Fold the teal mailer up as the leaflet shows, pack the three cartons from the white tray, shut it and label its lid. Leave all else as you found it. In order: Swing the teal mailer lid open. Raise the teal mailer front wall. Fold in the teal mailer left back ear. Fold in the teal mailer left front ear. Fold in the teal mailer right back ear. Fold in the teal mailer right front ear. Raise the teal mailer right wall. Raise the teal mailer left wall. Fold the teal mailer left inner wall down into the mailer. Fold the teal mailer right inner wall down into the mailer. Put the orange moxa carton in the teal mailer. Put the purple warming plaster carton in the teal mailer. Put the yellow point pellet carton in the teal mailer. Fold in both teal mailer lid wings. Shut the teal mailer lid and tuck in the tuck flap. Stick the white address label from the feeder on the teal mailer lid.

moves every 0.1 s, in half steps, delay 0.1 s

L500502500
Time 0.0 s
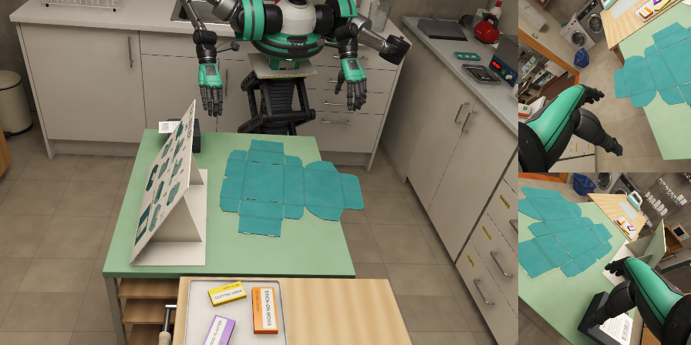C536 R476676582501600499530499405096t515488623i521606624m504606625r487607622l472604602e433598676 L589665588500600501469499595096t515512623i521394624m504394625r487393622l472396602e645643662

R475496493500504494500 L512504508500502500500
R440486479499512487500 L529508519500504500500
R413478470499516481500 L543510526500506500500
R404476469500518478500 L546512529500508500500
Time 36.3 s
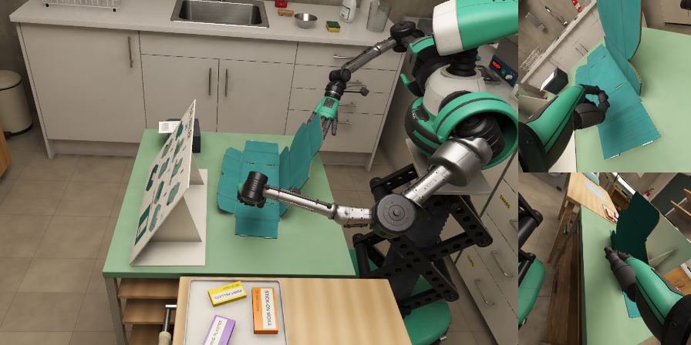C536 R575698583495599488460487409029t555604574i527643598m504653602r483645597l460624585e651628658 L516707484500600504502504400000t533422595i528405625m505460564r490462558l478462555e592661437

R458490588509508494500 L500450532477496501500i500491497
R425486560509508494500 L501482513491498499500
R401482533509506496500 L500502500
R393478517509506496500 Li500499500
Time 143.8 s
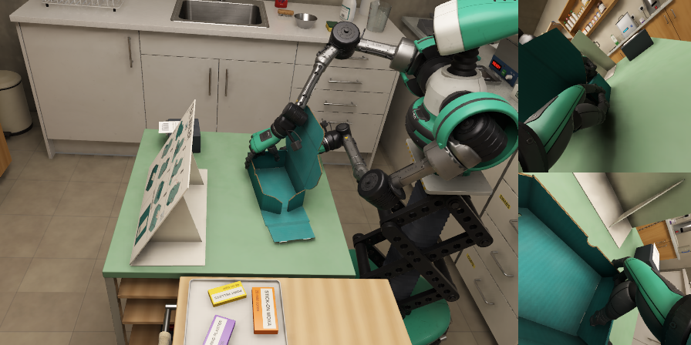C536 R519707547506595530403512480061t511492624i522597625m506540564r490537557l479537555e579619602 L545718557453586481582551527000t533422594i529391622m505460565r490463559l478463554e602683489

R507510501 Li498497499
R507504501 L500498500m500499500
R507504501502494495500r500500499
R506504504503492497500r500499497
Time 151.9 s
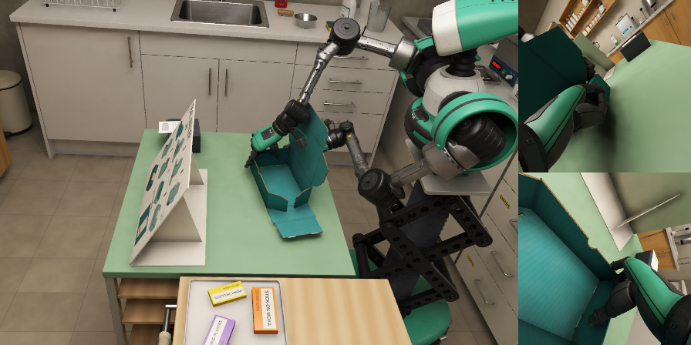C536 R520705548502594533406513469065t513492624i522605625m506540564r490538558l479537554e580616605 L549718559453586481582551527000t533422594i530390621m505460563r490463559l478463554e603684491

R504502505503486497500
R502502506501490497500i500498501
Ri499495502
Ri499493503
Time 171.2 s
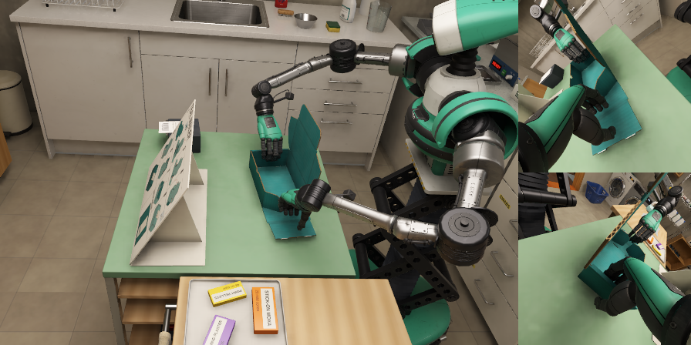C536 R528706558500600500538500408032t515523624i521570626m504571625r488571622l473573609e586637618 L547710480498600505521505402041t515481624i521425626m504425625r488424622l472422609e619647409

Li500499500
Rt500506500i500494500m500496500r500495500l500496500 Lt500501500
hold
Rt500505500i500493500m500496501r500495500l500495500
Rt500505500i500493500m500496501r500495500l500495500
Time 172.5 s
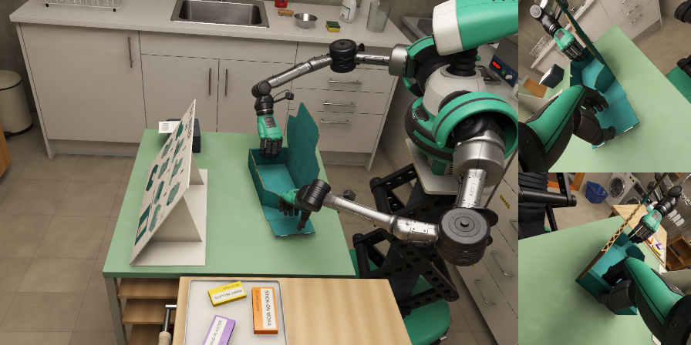C536 R528706558500600500538500408009t515533625i521559625m504555626r488553622l472554610e586637618 L547710480498600505521505402041t515481624i521425626m504425625r488424622l472422609e619647409

Rt503526490i499488496m500496497
Rt504533484i499484493m501492495r500496498
Rt503530486r501495497
Ri499483493m501491496r501493497
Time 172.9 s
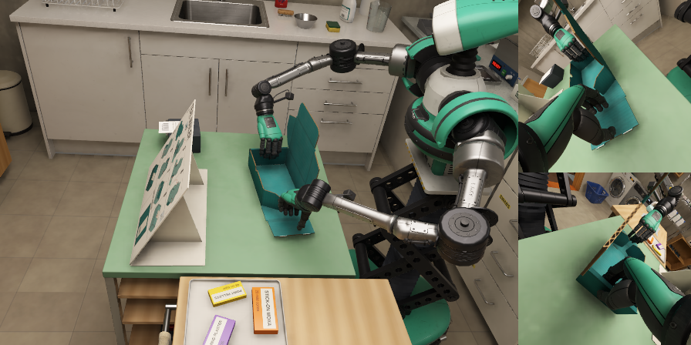C536 R528706558500600500538500408004t516538624i521558625m504556625r487553622l472554610e586637618 L547710480498600505521505402041t515481624i521425626m504425625r488424622l472422609e619647409

Rr501494497 L499502507
Rr501495498 L497502519
L495502530
L494500535
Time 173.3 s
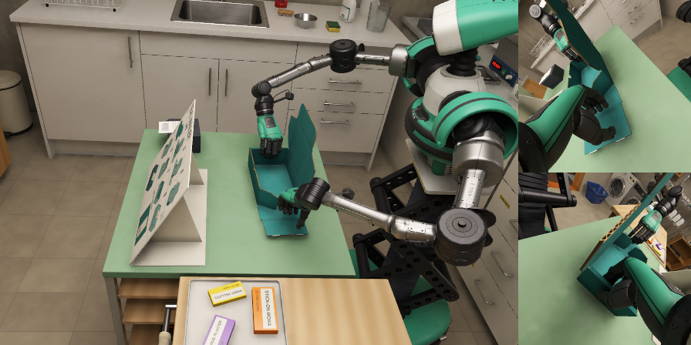C536 R528706558500600500538500408003t516538624i520558625m505555625r488552621l472554610e586637618 L547710482498600505521505402041t515481624i521425626m504425625r488424622l472422609e618648410

L493500535
L491500538
L491502542
L491502542
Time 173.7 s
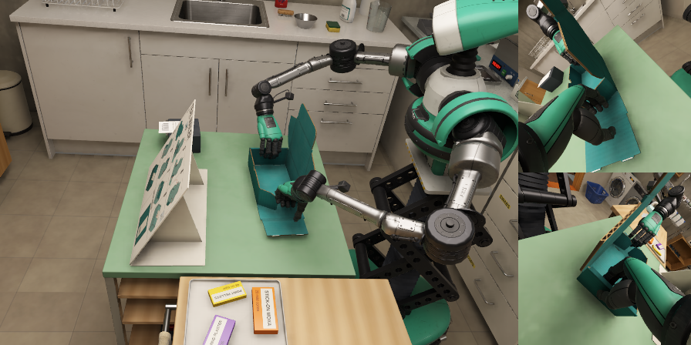C536 R528706558500600500538500408003t516538624i520558625m505555625r488552621l472554610e586637618 L545710490498600505521505402041t515481624i521425626m504425625r488424622l472422609e614651413

L494500535
L497500520
L500502506500500500500
hold
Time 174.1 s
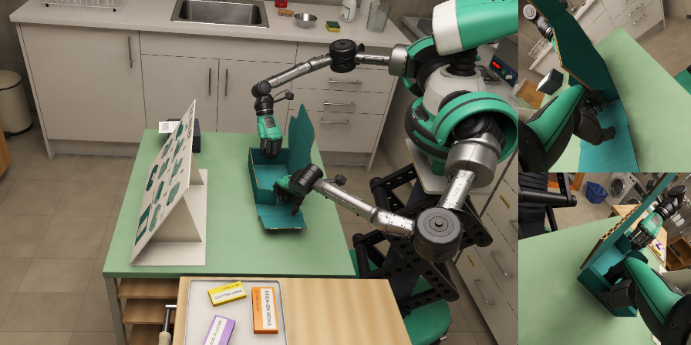C536 R528706558500600500538500408003t516538624i520558625m505555625r488551621l472554610e586637618 L544710495498600505521505402041t515481624i521425626m504426625r488424622l472423609e610654416

hold
Lm500499501
Rt501529486i500482493
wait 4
Lm500500499
hold
Ll501499500
hold
hold
L490502506504506500500
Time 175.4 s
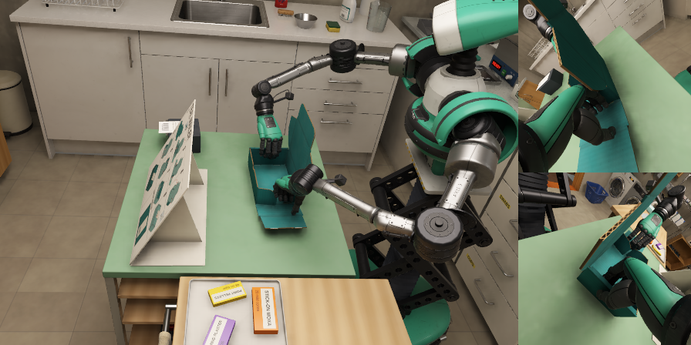C536 R528706558500600500538500408003t516538624i521558625m505555625r488551621l472554610e586637618 L544710495499600505521505402041t515481624i521425626m504425625r488424622l473422609e610654416

Rt500529486i499482492r500497499 L477502513509514501500
L473500519512516502500l500499500
L475500523512514502500
L482502524512510502500l499499500
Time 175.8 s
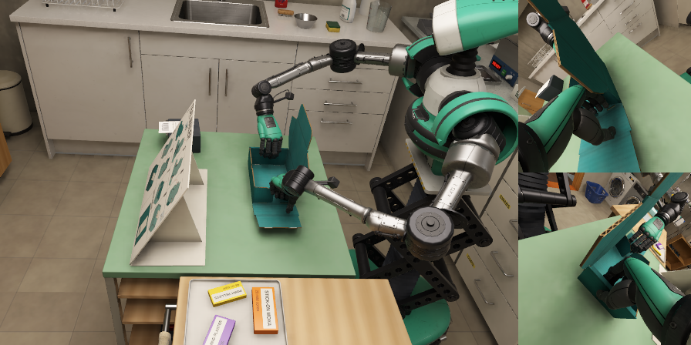C536 R528706558500600500538500408003t516538624i520558625m505554625r488550621l472554610e586637618 L541710498499599510514510402041t515481624i521425626m504425625r488424622l473423609e607656419

R501500497t499529486m500493497r500499500 L488502529514506503500
L492504529516502502500r499501499
L492504529515502500500
Rr500500499 L495504519509500501500
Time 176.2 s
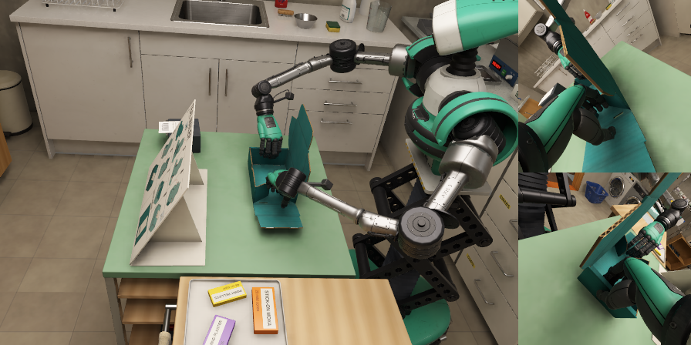C536 R528706558500600500538500408003t516538624i520558625m504554625r488550622l472554610e586637618 L537710504498598521509522403041t515481624i521426626m504425625r487425621l473423609e605660423

Lr500499501
hold
Rt499529486r500497499
hold
L502500495
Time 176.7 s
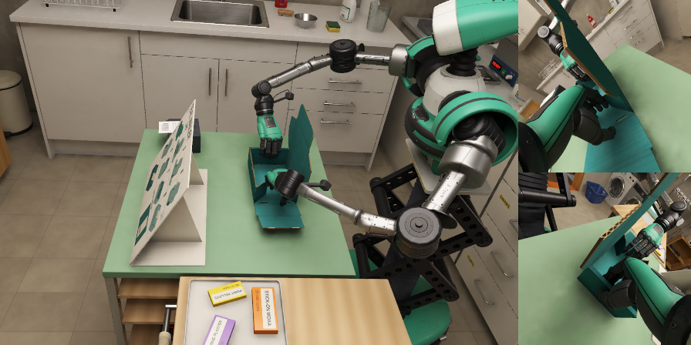C536 R528706558500600500538500408003t516538624i520558625m504555625r488551621l472554610e586637618 L537710506498597524509524403041t515481624i521426626m504425625r487424622l473422609e605661424

Rt498529486r501499500 L506496467504500500500i499499499l499500500
L512486437507498501500
L515472423509496501500
L514460428511496500500
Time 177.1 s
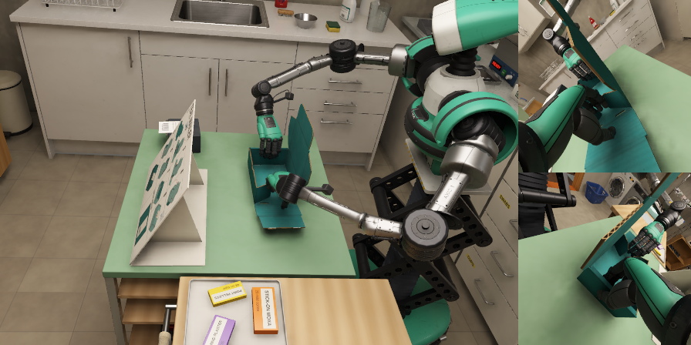C536 R528706558500600500538500408003t516538624i520558625m504555625r488551622l472554610e586637618 L538709500497596526509527404041t515481624i520425625m504425625r487424622l472422609e608660420

L513452435511496500500i501500501
L512448439509498501500l501500500
L512444439509498501500
L512448444509498501500
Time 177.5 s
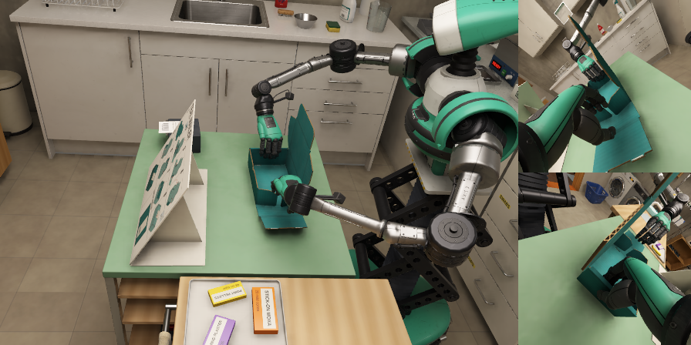C536 R528706558500600500538500408003t516538624i520558625m504555625r488551622l472554610e586637618 L541699486495594533512533406041t515481624i521425625m504425625r487424622l472422609e617653412

L507468465506498500500
L503488486
hold
hold
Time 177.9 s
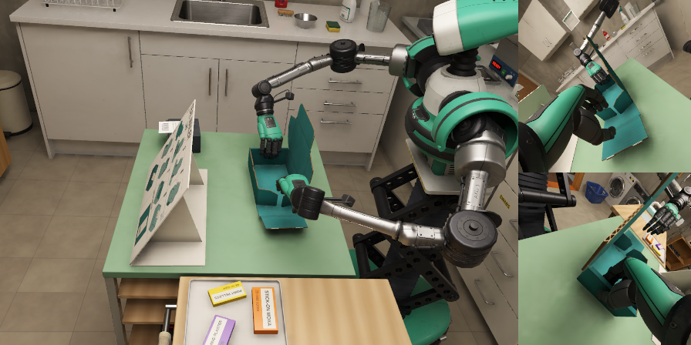C536 R528706558500600500538500408003t516538624i520558625m504555625r488551622l472554610e586637618 L542692479494593537513537408041t515481624i521425626m504425625r487424622l473422609e621648408

L504526509490500497500
L509548518481500497500
L511558523478500498500
L510556526478500498500
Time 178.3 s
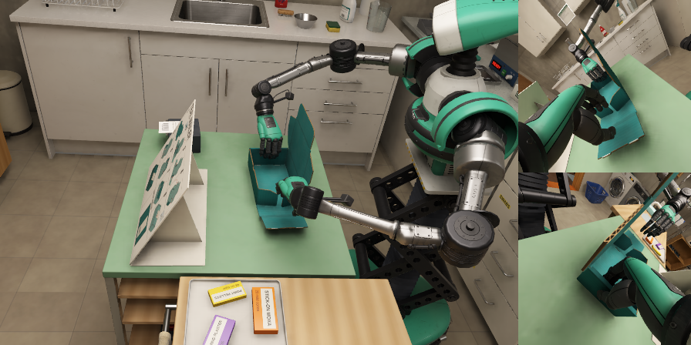C536 R528706558500600500538500408003t516538624i520558625m504555625r488551622l472554610e586637618 L543696480496595531513531406041t515481624i521425626m504425625r487424622l473422609e620649409

L507552534485502500500
L502546542
L497536551500502500500
L494524561502502499500
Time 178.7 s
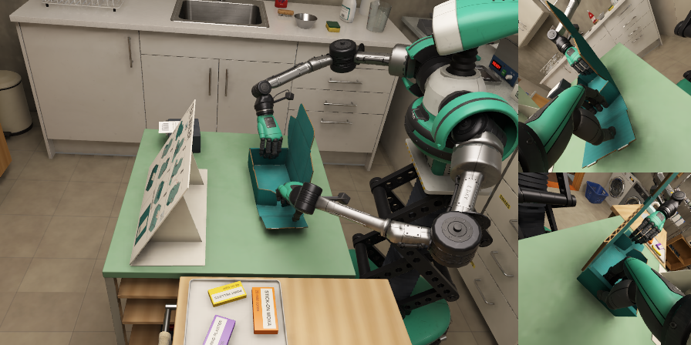C536 R528706558500600500538500408003t516538624i520558625m504555625r488551622l472554610e586637618 L544707486497598521513521403041t515481624i521425626m504425625r487424622l473422609e617653412

Rt498528487 L492510566503502501500
L490504566503502501500
L490502566503502501500
L492502561503504501500m500500501
